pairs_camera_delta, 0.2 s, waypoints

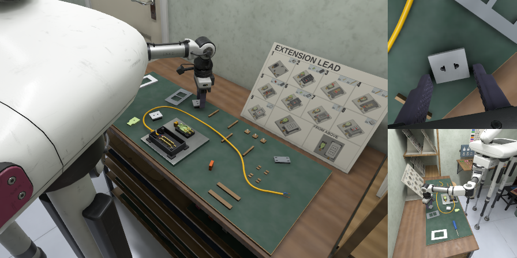R 28 -116 1060, -4 76 65, -17 -65 74, 52. Base. Camera 636, 2 -76 -65

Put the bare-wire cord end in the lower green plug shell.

position x=+1 y=-12 z=-12 | base forward=+0 left=+0 turn_left=+0.0
